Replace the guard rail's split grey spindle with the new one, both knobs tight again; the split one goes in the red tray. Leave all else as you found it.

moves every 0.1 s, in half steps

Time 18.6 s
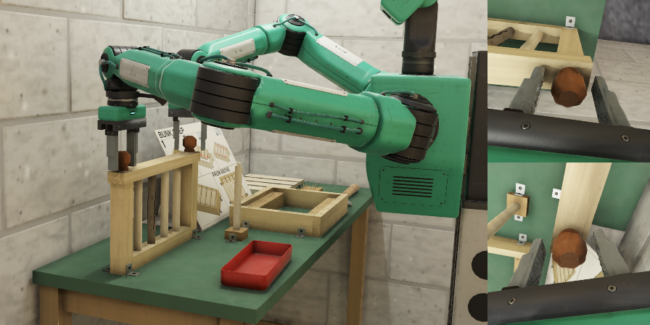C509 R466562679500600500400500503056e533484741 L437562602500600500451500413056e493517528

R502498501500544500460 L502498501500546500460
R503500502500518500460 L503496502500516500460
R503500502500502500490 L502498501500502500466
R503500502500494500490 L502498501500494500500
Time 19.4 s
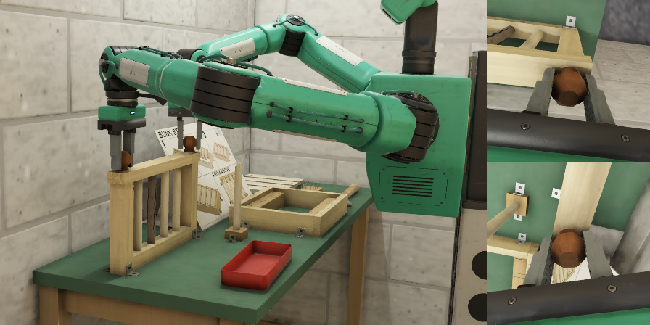C509 R466561679500600500401500484034e532486742 L437562602500600500469500405033e493516528

R503500502500376500500 L502498501500378500500
R503500502500374500500 L503498500500376500500e499492504
R503500502500374500500 L503498500500374500500
R503500502500374500500e488532509 L503498500500374500500e499490504
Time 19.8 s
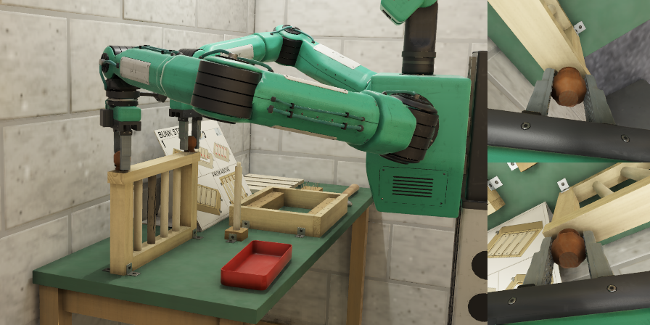C509 R466561679500600500451500413034e531493746 L437562602500600500554500416033e494514528

R503500502500374500500 L503498500500374500500
R503500502500376500500 L503498500501376498500e498492506
R503500502501376498500 L503498500501378498500
R503500502501376498500 L503498500500376500500e501486506
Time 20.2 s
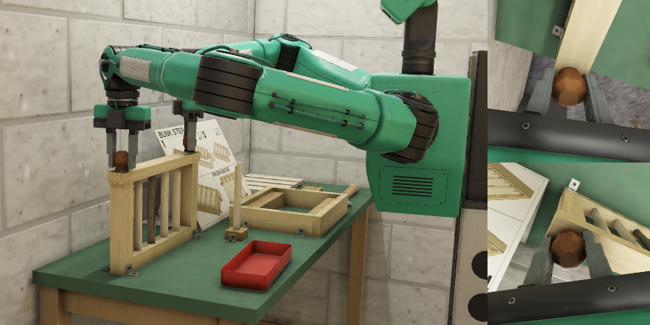C509 R466561679500600500538500407034e529499748 L437562602500600500600500490033e494512528

R503500502500374500500 L503498500500374500500
R502500501500376500500e494526505 L504498501501376498500
R504500501500374500500 L504498501501374498500
R504500501500376500500 L504498501501376498500e500486507
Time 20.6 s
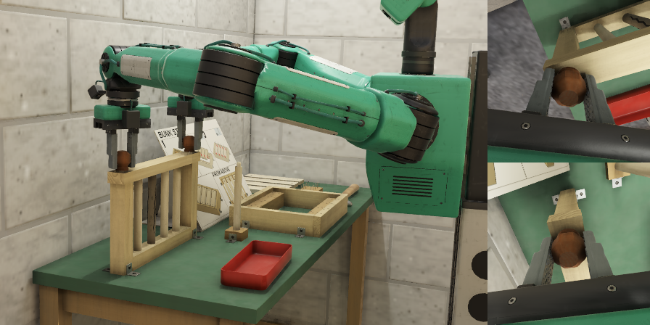C509 R466561679500600500596500472034e528504749 L436562602500600500568501573033e494510529

R504500501500376500500 L504498501501378498500
R504500501498374499500 L504498501501376498500
R504500501501374498500e493520500 L504498501501376498500e500492507
R504500501500374500500 L504498501503374500500
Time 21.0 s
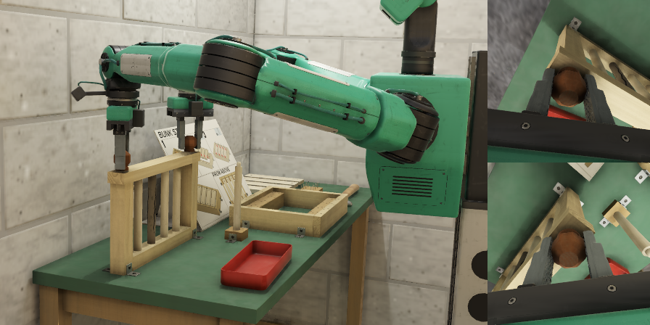C509 R466561679500600500582500558034e527508750 L436562602500600499487501599033e495507529

R504500501498374499500 L504498501502374501500e501486506
R504500501501374498500 L504498501500374500500
R504500501500374500500 L504498501500374500500e501484508
R504500501500378500500 L504498501502380501500
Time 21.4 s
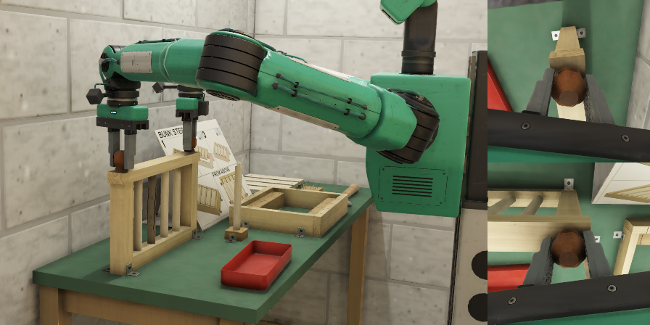C509 R466561679500600500516500599034e526512751 L436562601500600500420500559033e496504530

R504500501501396498500e495512496 L503498502500398500500
R504500501501418498500 L503498502500420500500
R504500501500452500500 L503498502502454501500
hold
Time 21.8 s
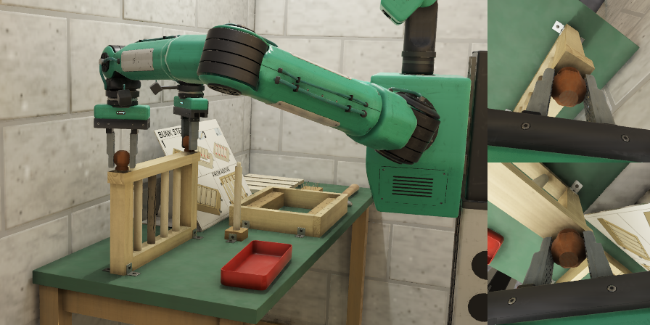C509 R466561679500600500448500586034e526514751 L437562601500600500400500494033e496502530

L503498502500498500500
hold
R504500501500500500522 L503498502500500500523
hold
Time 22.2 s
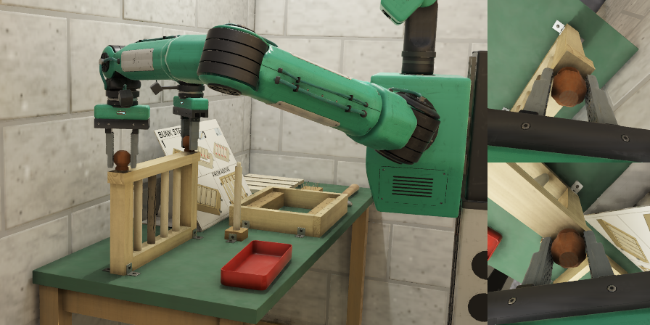C509 R466561679500600500447500585046e526514751 L437562602500600500400500493048e496502530

hold
hold
R502498501500506500500 L503498500500504500500
R502498501500530500500 L503498500500530500500
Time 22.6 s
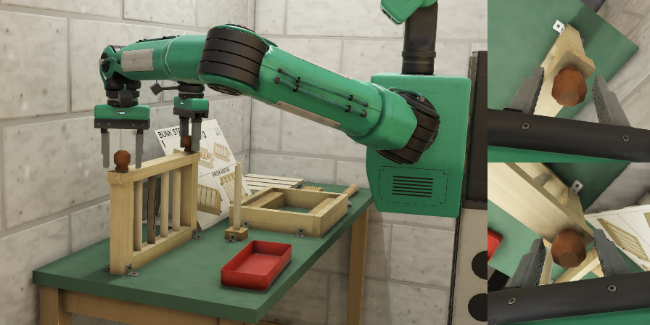C509 R466561679500600500450500587056e526514751 L437562602500600500400500496056e496502530

R502498501500560500500 L503496500500560500500e495508504
R503498500500592500500 L502496501500592500500
R504498501500612500500 L503496502500612503500e493514502
R503498502500622500500e502482497 L504500501499622502500
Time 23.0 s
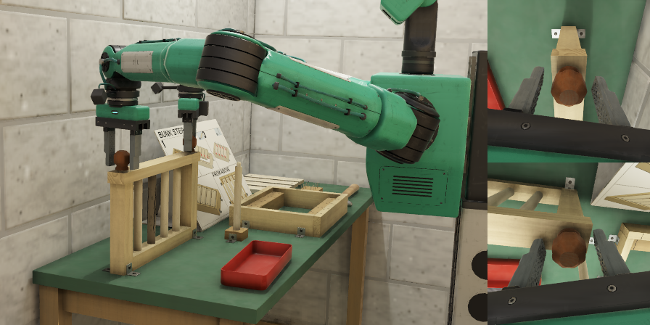C509 R466561679500600500517500599056e526512750 L437562602500600500420500561056e496505529

R503498502500624500500 L503498500500624500500
R502498501500626500500 L502498501500626500500e494512505
R502498501500626500500 L502498501500626500500
R502498501502624501500 L502498501499624502500
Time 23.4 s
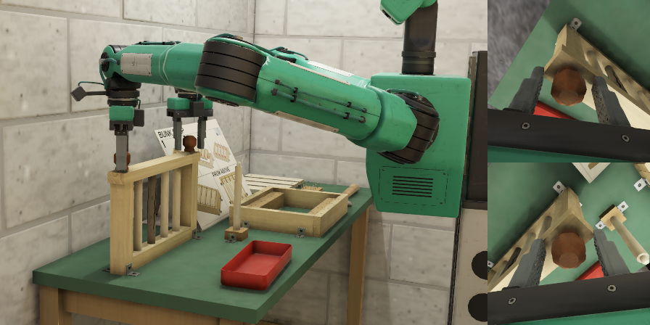C509 R466561679501600500588500547056e527508750 L437562602500600500499500600056e495507529

R504498501502624501500e502480494 L503498500499624502500e495512504
R503498500499622502500 L504498501500622500500
R503498502499624502500 L504496501500622500500
R503498502500624500500e503478492 L502498501499624502500e494514505
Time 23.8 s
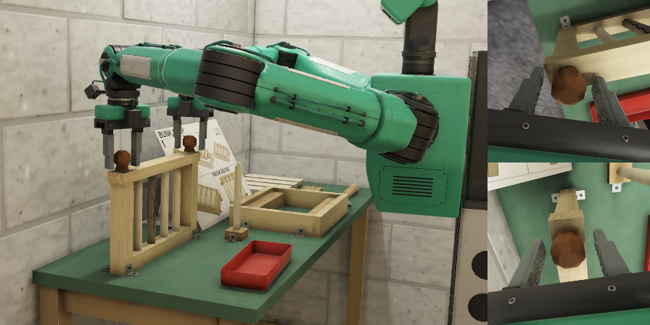C509 R466561679500600500592500461056e528504750 L437562601500600500577500564056e494510529

R502498501500624500500 L502498501499626502500
R503496500502626501500 L503498502500626500500e494512505
R504498501500624500500 L503498500500624500500
R502498501500624500500 L502498501499624502500e495506506
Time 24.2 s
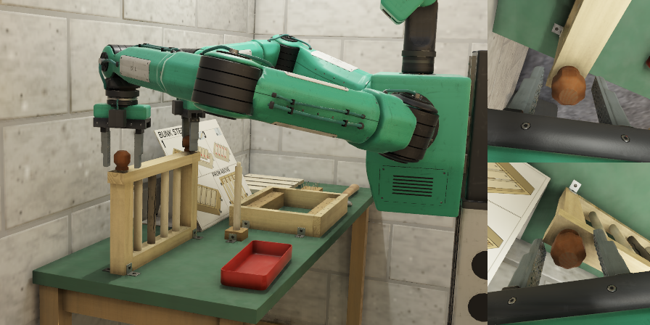C509 R466561679500600500526500403056e529498748 L437562601500600500598500478056e494513528

R502498501500624500500 L503500502499624502500
R503498500502624501500e503474485 L503496502500624500500
R503498502502624501500 L503498500500624500500
R504498501500624500500 L503498500500624503500e495510504
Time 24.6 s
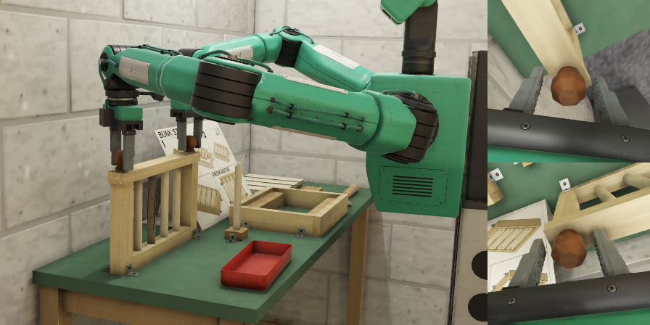C509 R466561679500600500441500420056e530493746 L437562601500600500544500410056e493515528

R502498501500624500500 L503498502500624503500
R502498501500624500500e505468479 L503496502500624500500e496506505
R503498502500622500500 L502498501500622500500
R503496500500604500500 L502498501499604502500
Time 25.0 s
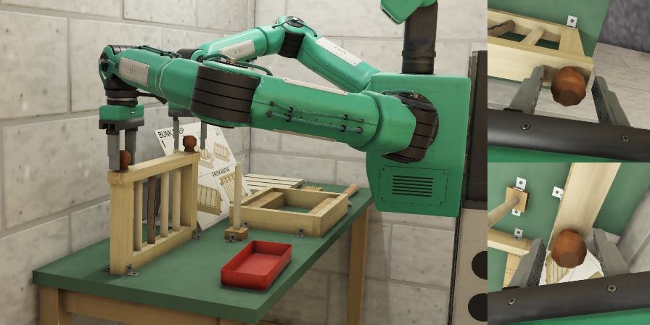C509 R466561679500600500401500485056e532486742 L437562602500600500468500405056e493516528

R503496500500580500460 L504498501499582502460e496504505
R503498502500546500460 L503498502500548500460
R503498502500518500460 L502496501500516500460
R503500502500502500466 L502498501500502500490
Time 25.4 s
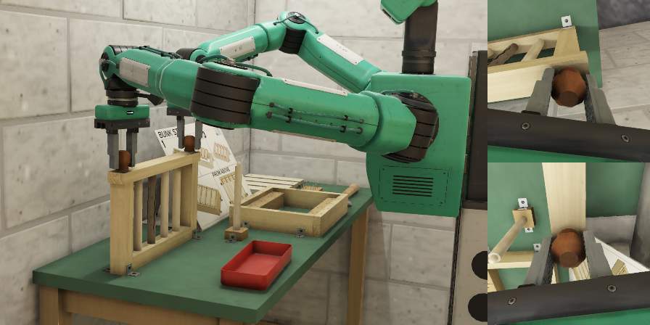C509 R466561679500600500403500524033e533483741 L437562601500600500434500425034e493517528

R503500502500494500500 L502498501500494500490
R503500502500470500500 L502498501500468500490
R503500502500440500500 L502498501500438500500
R503500502500406500500 L502498501500408500500e499492504
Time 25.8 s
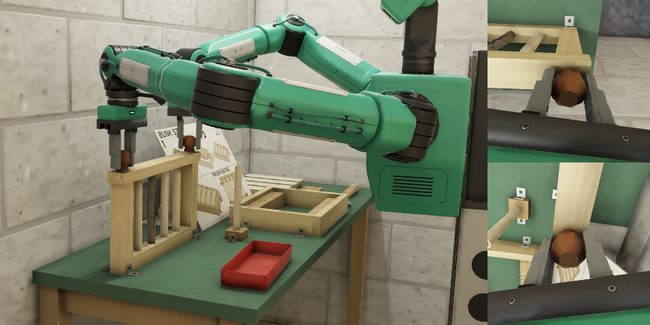C509 R466561679500600500400500494033e532485742 L437562602500600500460500409034e493517528

R503500502500386500500 L502498501500386500500
R503500502500378500500 L502498501500376500500
R503500502500376500500 L502498501500376500500e499494504
R503500502500376500500 L502498501500376500500
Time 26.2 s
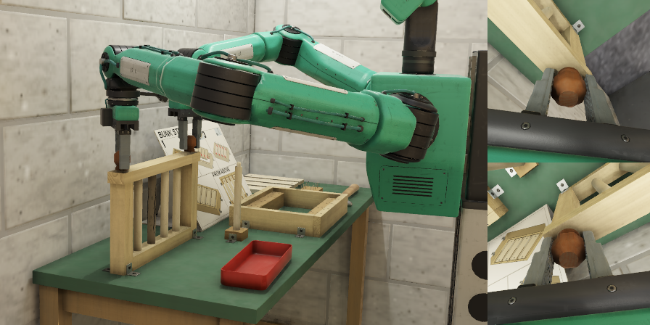C509 R466561679500600500442500419033e531492745 L437562602500600500545500411034e493515529

R503500502500376500500e491530508 L502498501500376500500e499488504
R503500502498376499500 L503498500503376500500
R502500501498374499500 L503498500502374501500e500490503
R502500501500376500500 L503498500500376500500
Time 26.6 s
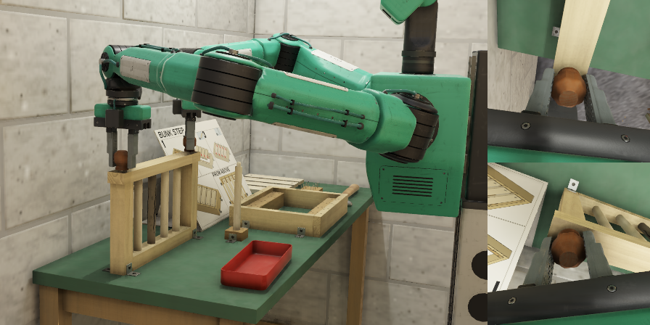C509 R466561679500600500516500401033e529498748 L437562602500600500595500469034e494513529

R502500501500376500500 L503498500500374500500e501486506
R502500501498376499500 L503498500500376500500
R502500501498376499500e492524501 L503498500500376500500
R503500500498374499500 L504498501500374500500
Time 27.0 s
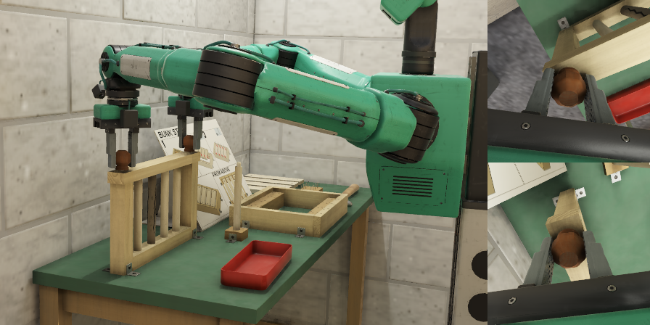C509 R466561679500600500592500461033e528503749 L436562602500600500577500564034e494510529

R503500500498376499500 L504498501501374498500e501488506
R504500501498374499500 L504498501501374498500
R504500501498376499500 L504498501500378500500
R504500501500376500500e493520500 L504498501500378500500e501488506
